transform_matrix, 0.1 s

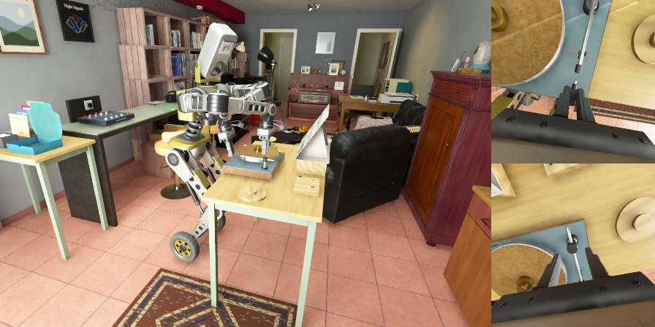R 432 -118 146, 0 -1 -100, 8 -100 1, 46. L 249 -131 109, 26 2 -97, 8 -100 0, 13. Base. Camera 837 -1321 581, -36 85 -37, 92 40 2
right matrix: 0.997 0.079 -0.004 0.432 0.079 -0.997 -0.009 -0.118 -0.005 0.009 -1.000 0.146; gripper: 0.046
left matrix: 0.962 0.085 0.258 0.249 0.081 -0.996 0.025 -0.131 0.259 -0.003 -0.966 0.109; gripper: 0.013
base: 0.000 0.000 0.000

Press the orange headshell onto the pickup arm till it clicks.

right matrix: 0.997 0.080 -0.003 0.433 0.080 -0.997 -0.008 -0.118 -0.003 0.007 -1.000 0.146
left matrix: 0.963 0.084 0.258 0.249 0.080 -0.996 0.024 -0.131 0.259 -0.003 -0.966 0.110; gripper: 0.000
